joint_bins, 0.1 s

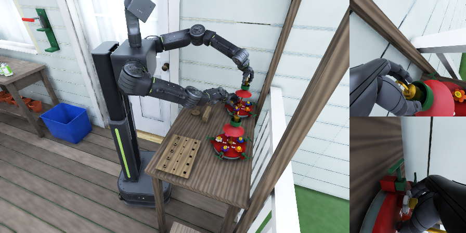R joints 64 -9 -92 43 21 -24 1, 652 154 49, 70 -12 -70, 23 97 5, 44, tips 9 12 104, 14 69 105, 3 69 105, -10 70 102, -23 71 92. L joints 106 12 -123 60 81 -68 88, 691 139 230, 0 -1 -100, -81 -59 1, 36, tips 13 -15 105, 20 -63 105, 5 -64 105, -8 -34 52, -18 -34 47. Torso joints 767. Base. Camera 318 -921 774, -6 78 -62, 100 7 0

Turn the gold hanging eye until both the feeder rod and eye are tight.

128 128 128 128 128 128 128 144 128 128 128 128 128 128 128 128 128 128 128 128 128 128 128 126 125 129 123 129 123 131 115 128 128 128 128 128 128 128 128 128 128 128 128 128 128 128 128 128 128 128
